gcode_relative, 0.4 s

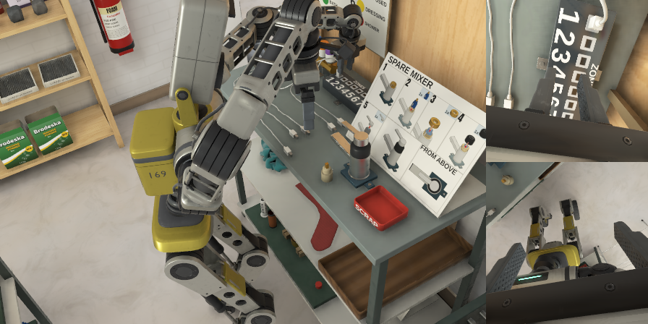R 300 -162 460, 0 0 -100, 0 -100 0, 110. L 521 460 122, -6 14 -99, 91 41 1, 28. Base. Camera 203 -975 1085, -4 73 -68, 99 -5 -12

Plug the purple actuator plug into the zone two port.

T2 G91 G1 X-21.4 Y-54.7 Z-18.2 A-27.3 B-12.4 C3.2 S38.8
